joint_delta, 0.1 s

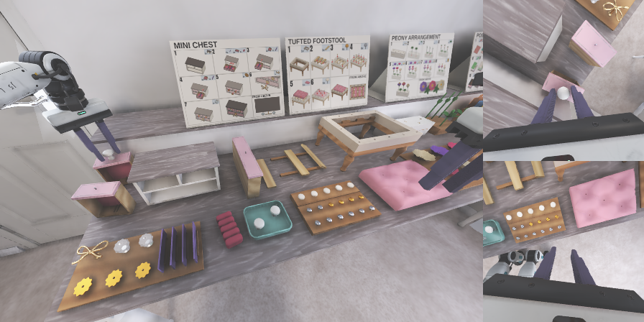R joints 117 79 -96 103 -81 108 -146, 386 -441 213, 1 0 -100, -15 -99 0, 38. L joints 98 46 -93 50 -88 96 -120, 576 453 144, 0 1 -100, -83 56 0, 39. Torso joints 295. Base. Head 0 42. Camera 154 0 491, 74 0 -67, 0 -100 0

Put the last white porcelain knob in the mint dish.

R500500500500500500500499 L500499500499500500504461 B500500500
